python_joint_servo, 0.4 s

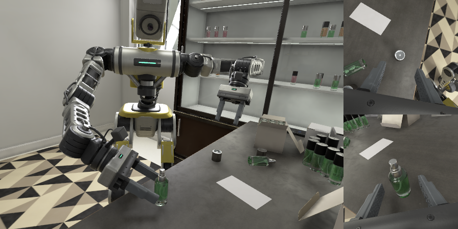R joints 61 4 -43 34 -81 62 -79, 628 30 791, 18 87 -46, 98 -20 0, 65. L joints 43 92 -42 130 -86 60 -3, 380 285 887, 38 -34 -86, -67 -75 0, 56. Torso joints 302. Camera 1047 5 1088, -96 12 -27, 11 99 6
right.servo_j([1.056, 0.074, -0.751, 0.594, -1.416, 1.078, -1.375])
right.gripper.move(0.065)
left.servo_j([0.756, 1.601, -0.725, 2.267, -1.504, 1.045, -0.061])
left.gripper.move(0.056)
torso.move(0.302)

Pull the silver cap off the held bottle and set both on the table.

right.servo_j([1.018, 0.254, -0.706, 0.885, -1.445, 1.164, -1.202])
left.servo_j([0.755, 1.600, -0.726, 2.267, -1.505, 1.044, -0.060])
